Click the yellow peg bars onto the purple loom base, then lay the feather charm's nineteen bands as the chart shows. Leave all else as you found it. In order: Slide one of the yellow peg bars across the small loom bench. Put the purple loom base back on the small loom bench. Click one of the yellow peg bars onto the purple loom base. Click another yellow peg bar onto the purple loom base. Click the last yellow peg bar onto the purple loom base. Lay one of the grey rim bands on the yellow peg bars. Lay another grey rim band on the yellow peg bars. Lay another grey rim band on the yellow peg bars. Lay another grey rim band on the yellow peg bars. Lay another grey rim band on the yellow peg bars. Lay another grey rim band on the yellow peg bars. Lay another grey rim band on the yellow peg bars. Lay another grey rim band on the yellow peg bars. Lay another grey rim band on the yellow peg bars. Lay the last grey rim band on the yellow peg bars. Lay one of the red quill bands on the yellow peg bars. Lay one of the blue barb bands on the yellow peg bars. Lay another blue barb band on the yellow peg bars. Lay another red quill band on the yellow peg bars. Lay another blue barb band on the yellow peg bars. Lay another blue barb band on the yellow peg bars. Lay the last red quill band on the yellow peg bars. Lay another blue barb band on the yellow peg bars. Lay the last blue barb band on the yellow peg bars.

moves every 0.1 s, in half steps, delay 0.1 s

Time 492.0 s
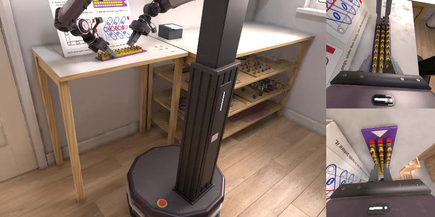C531 R465595567453575454570500428013e558521563 L445603547552568552571500429050e450517463

R499492506511544484500
R499496506516554481500
R501500509518556480500
R501500509518556480500
R503500508518558480500
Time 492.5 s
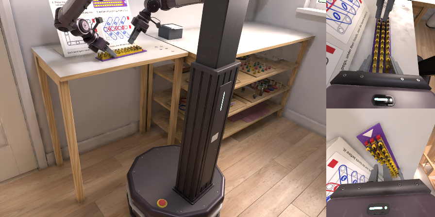C531 R465593570454588489529503404013e569524548 L445603547552568552571500429050e450517464

R504500507515558479500
R506500506511556477500
R508502505508556474500
R508504502505558474500
R510506501502556473500
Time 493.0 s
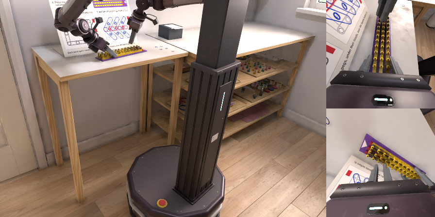C531 R467594571478596517477511403013e567525548 L445603547552568552571500429050e450517464

R510504501501556471500
R511504498498556471500
R510502496499554472500
R507506496500544477500
R505508497499532484500
